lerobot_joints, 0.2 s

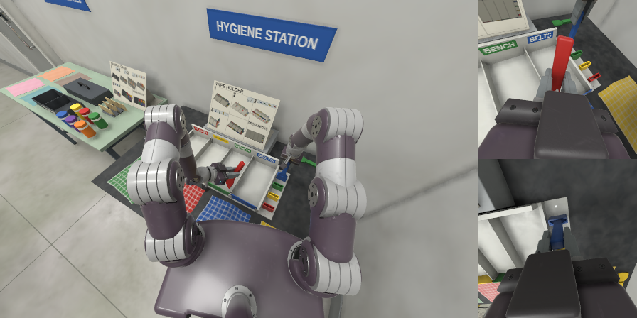R joints -4 51 -2 102 -8 21 30, 516 -171 156, 13 -4 -99, -33 -95 0, 27. L joints 15 33 37 118 -66 -63 -8, 406 91 193, 48 -71 -51, -82 -57 1, 23. Torso joints 828. Base. Camera 15 12 868, 57 9 -82, 16 -99 0
{"right_j1.pos": -3.6, "right_j2.pos": 51.3, "right_j3.pos": -1.6, "right_j4.pos": 102.0, "right_j5.pos": -7.8, "right_j6.pos": 21.3, "right_j7.pos": 29.8, "right_grip.pos": 29, "left_j1.pos": 14.6, "left_j2.pos": 33.2, "left_j3.pos": 36.8, "left_j4.pos": 118.2, "left_j5.pos": -66.2, "left_j6.pos": -62.7, "left_j7.pos": -8.1, "left_grip.pos": 24, "t1.pos": 828.4, "forward.pos": 0.0, "left.pos": 0.0, "turn_left.pos": 0.0}

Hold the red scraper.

{"right_j1.pos": -3.7, "right_j2.pos": 51.2, "right_j3.pos": -1.7, "right_j4.pos": 101.9, "right_j5.pos": -7.9, "right_j6.pos": 21.6, "right_j7.pos": 30.2, "right_grip.pos": 45, "left_j1.pos": 14.6, "left_j2.pos": 33.2, "left_j3.pos": 36.8, "left_j4.pos": 118.2, "left_j5.pos": -66.2, "left_j6.pos": -62.7, "left_j7.pos": -8.1, "left_grip.pos": 14, "t1.pos": 828.4, "forward.pos": 0.0, "left.pos": -0.2, "turn_left.pos": 0.0}
